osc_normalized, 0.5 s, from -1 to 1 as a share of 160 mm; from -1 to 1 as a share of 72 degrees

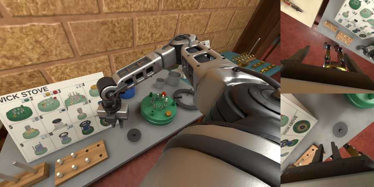R 358 -181 119, 0 -1 -100, -76 -65 0, 26. L 393 209 456, 0 1 -100, 0 -100 -1, 110. Base. Head -46 41. Camera 99 -61 540, 52 -54 -66, -72 -70 0

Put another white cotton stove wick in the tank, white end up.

[0.010, 0.710, -0.077, 0.000, 0.000, 0.000, 0.54, 0.000, 0.000, 0.000, 0.000, 0.000, 0.000, -1.00, 0.000, 0.000, 0.000, 0.000, 0.000]
